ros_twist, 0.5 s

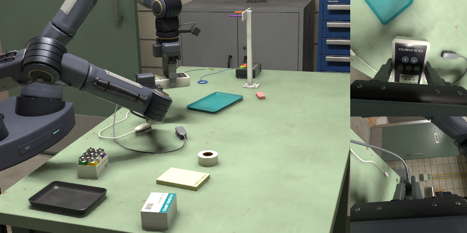R 437 153 946, -64 77 0, -1 0 100, 11. L 508 211 948, -1 -1 -100, 64 -77 0, 65. Camera 1268 -1308 1417, -42 85 -33, 90 43 -5

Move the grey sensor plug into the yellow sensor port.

right_twist: {linear: {x: -0.034, y: -0.028, z: 0.000}, angular: {x: 0.00, y: 0.00, z: 0.00}}
right_gripper: {position: 0.000}
left_twist: {linear: {x: 0.001, y: 0.001, z: 0.000}, angular: {x: -0.01, y: 0.01, z: 0.00}}
left_gripper: {position: 0.055}
